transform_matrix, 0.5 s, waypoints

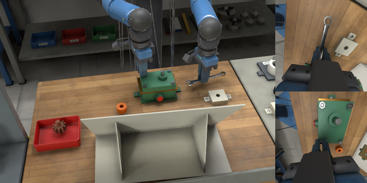R 475 -41 91, 0 0 -100, 95 31 0, 12. L 471 195 40, 1 0 -100, 95 31 1, 13. Base. Camera 1353 -45 839, -72 -1 -70, 2 100 -4
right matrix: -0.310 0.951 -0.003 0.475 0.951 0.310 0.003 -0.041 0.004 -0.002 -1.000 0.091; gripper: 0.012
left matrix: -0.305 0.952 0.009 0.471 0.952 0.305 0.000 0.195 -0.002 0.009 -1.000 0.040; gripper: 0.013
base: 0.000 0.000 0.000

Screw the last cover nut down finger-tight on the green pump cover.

right matrix: 0.742 0.671 0.000 0.475 0.671 -0.742 0.004 -0.041 0.003 -0.003 -1.000 0.091; gripper: 0.000
left matrix: -0.626 0.780 0.004 0.437 0.780 0.626 0.003 0.193 -0.001 0.005 -1.000 0.084; gripper: 0.000
base: 0.000 0.001 0.001
